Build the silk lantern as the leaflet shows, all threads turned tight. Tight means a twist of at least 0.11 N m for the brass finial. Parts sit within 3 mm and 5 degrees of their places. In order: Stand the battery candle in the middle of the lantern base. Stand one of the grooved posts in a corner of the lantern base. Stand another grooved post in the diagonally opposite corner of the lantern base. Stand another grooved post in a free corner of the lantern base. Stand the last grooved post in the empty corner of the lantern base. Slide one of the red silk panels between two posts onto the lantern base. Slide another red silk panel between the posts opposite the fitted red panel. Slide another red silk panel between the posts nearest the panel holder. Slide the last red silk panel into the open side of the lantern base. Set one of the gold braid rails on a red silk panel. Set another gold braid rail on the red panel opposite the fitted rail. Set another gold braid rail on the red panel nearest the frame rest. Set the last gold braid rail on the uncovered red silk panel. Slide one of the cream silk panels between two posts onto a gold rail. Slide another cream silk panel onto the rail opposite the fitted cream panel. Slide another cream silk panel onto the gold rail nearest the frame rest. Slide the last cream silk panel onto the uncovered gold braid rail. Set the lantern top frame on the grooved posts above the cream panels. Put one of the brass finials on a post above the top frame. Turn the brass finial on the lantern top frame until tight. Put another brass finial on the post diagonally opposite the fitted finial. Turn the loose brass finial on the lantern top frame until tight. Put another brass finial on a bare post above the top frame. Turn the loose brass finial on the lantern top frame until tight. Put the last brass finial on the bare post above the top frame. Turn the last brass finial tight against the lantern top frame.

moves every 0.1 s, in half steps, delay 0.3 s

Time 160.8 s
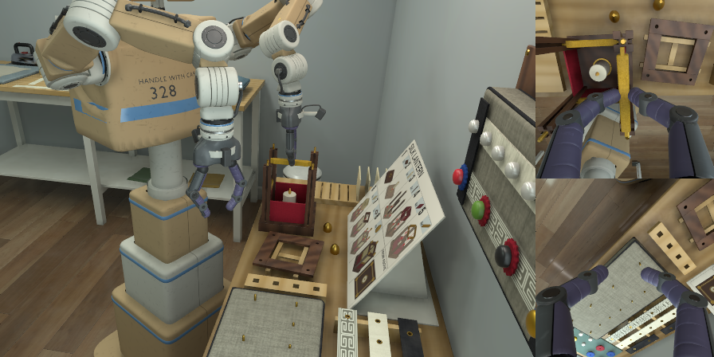C526 R477603433500600500583500556035t500474646i500526646e425519448 L517611512508600499486500401007t500511645i500488646e518516562

L497508503500500500500
L499508504
L499506504
L500504503
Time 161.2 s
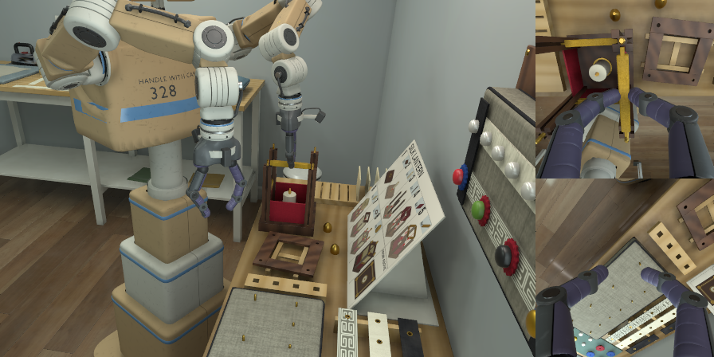C526 R477603432500600500583500556035t500474646i500526646e425519448 L517613512508600501486502401007t500511645i500488646e518517560

hold
hold
hold
L497518503
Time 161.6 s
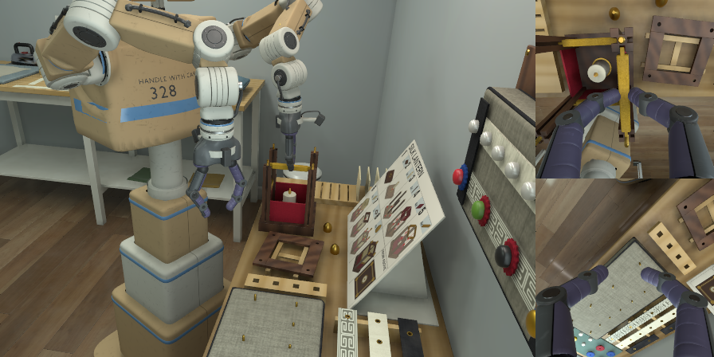C526 R477603433500600500583500556035t500474646i500526646e425519448 L517614512508600501486502401007t500511645i500488646e518518560

L497540503
L499560504
L500568503
L497574503
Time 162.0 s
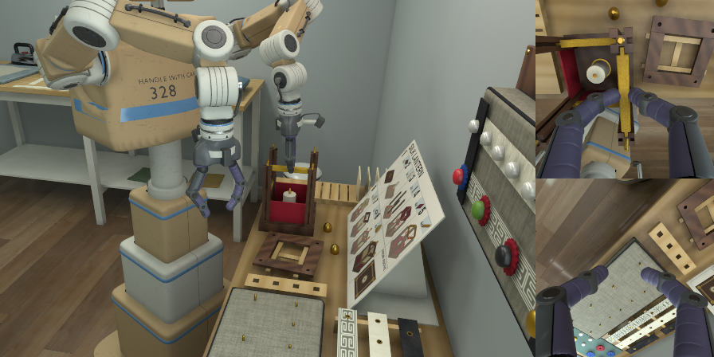C526 R477603433500600500583500556035t500474646i500526646e425519448 L517619512508600501486502401007t500511645i500488646e519521559

L497572503
L497556503
L500536503t500492497i500514494
L497516503t500497499i500505498
